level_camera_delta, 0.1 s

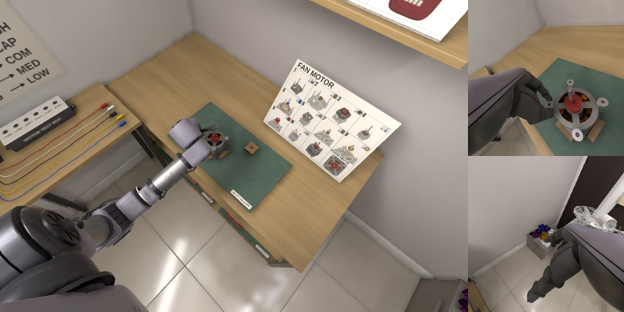R 430 587 -134, 12 94 32, 94 0 -35, 96, tips 15 -12 123, 26 105 124, 5 106 125, -16 106 122, -40 102 103. L -129 731 453, 21 98 1, 38 -7 -92, 4, tips 15 -33 125, 22 -62 126, 5 -43 74, -11 -40 66, -27 -38 60. Base. Head 43 63. Camera 833, 0 89 45, 100 0 0

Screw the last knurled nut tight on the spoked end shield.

L500500500500500500496t501492497i499510496m500500500r500500500l500500499 B500500500
